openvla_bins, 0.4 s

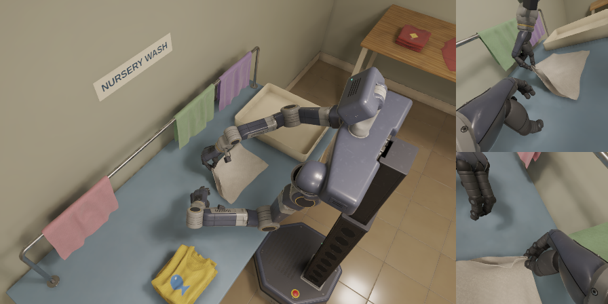R -84 73 1610, 4 61 79, -100 6 0, 0, tips 15 36 125, 25 48 125, 6 48 125, -10 43 56, -22 42 51. L -93 225 1501, 17 38 91, 13 91 -40, 57, tips 15 -11 124, 24 -83 125, 6 -83 125, -10 -40 66, -21 -39 60. Base. Camera 2218, 3 -61 -79

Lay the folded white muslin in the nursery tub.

132 106 102 116 120 130 0 128 128 128 128 128 128 128 128 128 128 128 128 128 128 128 128 128 128 128 128 128 151 128 128 128 128 128 128 128 128 128 128 128 128 128 128 128 128 128 128
